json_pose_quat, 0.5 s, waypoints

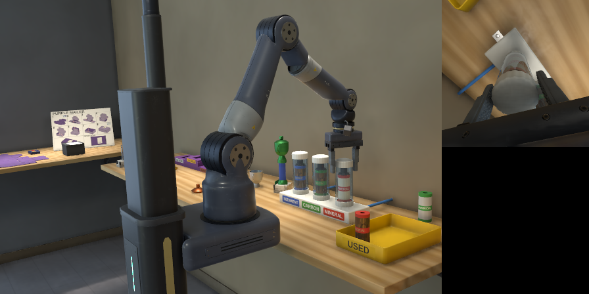R 523 28 164, 1 1 -100, -94 35 0, 67. Base. Camera -588 -1045 503, 51 84 -16, 85 -52 -5
{"arm": {"position": [0.523, 0.028, 0.164], "rotation": [0.004, -0.570, 0.821, 0.000], "gripper": 0.067}, "base": [0.000, 0.000, 0.000]}

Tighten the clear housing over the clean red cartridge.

{"arm": {"rotation": [0.001, -0.903, 0.430, -0.002], "gripper": 0.053}}
